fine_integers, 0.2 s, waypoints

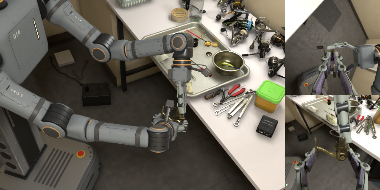R 642 15 86, 0 82 -58, 100 -1 -2, 80. L 667 40 132, 20 -59 -78, -10 -81 58, 7. Camera 792 -751 1037, -22 65 -73, 95 31 -1
64150,1472,8603,-16616,-16287,-8425,8028,66739,4034,13218,24930,-484,2916,691

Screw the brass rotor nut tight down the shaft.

64127,1478,8644,-16596,-16303,-8447,7393,66666,3952,13201,24531,-2879,3626,846
